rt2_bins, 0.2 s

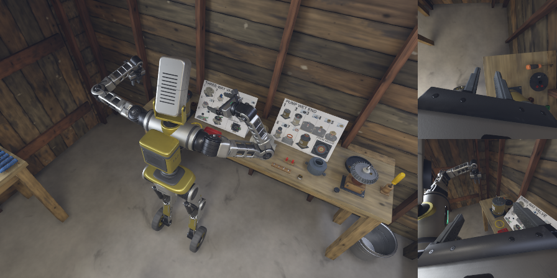R 237 -156 531, 34 89 -29, 94 -30 19, 110. L 379 532 314, 12 35 -93, 95 -32 0, 32. Base. Camera -668 -562 1352, 60 30 -75, 47 -88 2

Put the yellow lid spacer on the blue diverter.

0 128 128 128 128 128 128 0 128 128 128 128 128 128 181 128 128 145
